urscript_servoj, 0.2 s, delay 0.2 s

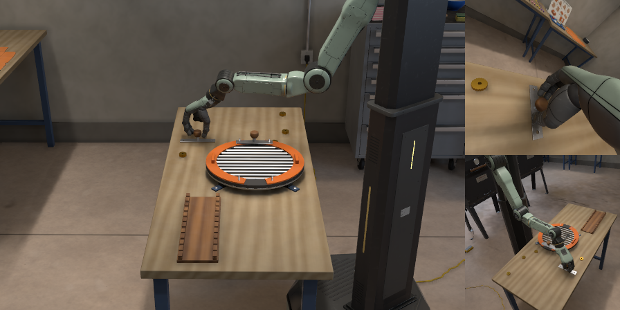R joints -47 19 72 -15 -57 26, 530 437 40, -1 0 -100, 91 42 -1, 43, tips 20 25 149, 31 87 150, 8 88 150, -13 48 80. Torso joints 803. Base. Camera -1507 1653 1140, 74 -50 -45, -56 -83 0
servoj([-0.8130, 0.3232, 1.2592, -0.2658, -0.9935, 0.4603])
rq_move(159)
set_thumb([0.020, 0.025, 0.149])
set_index([0.031, 0.087, 0.150])
set_middle([0.008, 0.088, 0.150])
set_ring([-0.013, 0.048, 0.080])
set_torso([0.803])
set_base([0.000, 0.000, 0.0000])

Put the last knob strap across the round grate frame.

servoj([-0.8164, 0.3208, 1.2623, -0.2767, -0.9945, 0.4647])
rq_move(171)
set_thumb([0.020, 0.029, 0.149])
set_index([0.031, 0.083, 0.150])
set_middle([0.008, 0.084, 0.150])
set_ring([-0.013, 0.048, 0.079])
